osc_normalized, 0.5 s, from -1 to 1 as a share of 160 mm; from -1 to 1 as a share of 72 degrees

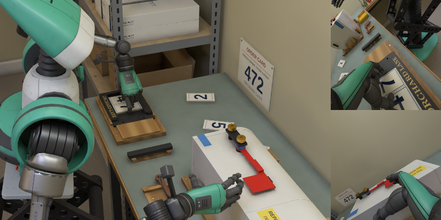R 434 -255 251, 33 90 -28, 94 -32 10, 96, tips 15 -12 123, 21 106 124, 4 106 125, -13 107 122, -28 104 102. L 267 447 42, -2 19 -98, -19 96 19, 38, tips 16 -11 117, 16 -82 118, 6 -45 63, -10 -43 56, -22 -41 51. Base. Camera 154 -1290 1157, 12 83 -55, 99 -15 -1

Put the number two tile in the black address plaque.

[0.000, 0.000, 0.000, 0.000, 0.000, 0.000, -1.00, 0.000, 0.000, 0.000, 0.000, 0.000, 0.000, 0.000, 0.000, 0.000, 0.000, 0.000, 0.000, 0.000, 0.000, 0.000, 0.117, 0.027, 0.193, -0.006, -0.007, 0.143, 0.19, 0.000, 0.007, 0.004, -0.001, -0.010, 0.008, 0.000, 0.006, 0.032, 0.002, 0.009, 0.011, 0.001, 0.014, 0.013, 0.000, 0.000, 0.000]
